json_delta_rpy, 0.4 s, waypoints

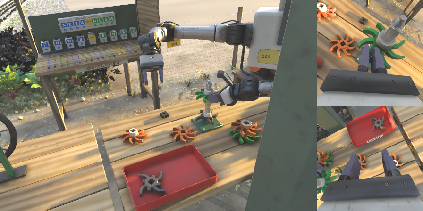R 566 -446 1103, 60 41 -68, 56 -83 0, 52. L 414 -234 978, -17 -85 -50, -98 20 0, 9. Base. Camera 1286 -17 1491, -74 -43 -52, -46 88 -7

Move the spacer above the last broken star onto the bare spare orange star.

{"right": {"position": {"x": -99.5, "y": 47.6, "z": -97.0}, "rotation": {"roll": 4.9, "pitch": -7.2, "yaw": 20.8}}, "left": {"position": {"x": 2.0, "y": 4.9, "z": 106.7}, "rotation": {"roll": -0.2, "pitch": 0.0, "yaw": 0.0}, "grip": 0.00}, "base": {"forward": 0.1, "left": 0.1, "turn_left": 0.0}}
